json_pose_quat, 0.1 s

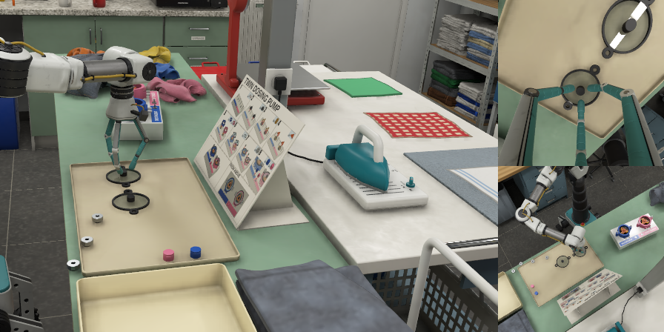R 451 -371 35, 0 0 -100, -100 5 0, 31, tips 0 -22 200, 19 11 200, -19 11 200. Base. Camera 61 -1924 752, 41 82 -40, 91 -42 7
{"arm": {"position": [0.451, -0.371, 0.035], "rotation": [0.000, 0.691, -0.723, -0.001], "gripper": 0.031, "thumb": [0.000, -0.022, 0.200], "index": [0.019, 0.011, 0.200], "middle": [-0.019, 0.011, 0.200]}, "base": [0.000, 0.000, 0.000]}

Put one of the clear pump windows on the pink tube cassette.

{"arm": {"position": [0.452, -0.370, 0.023]}}
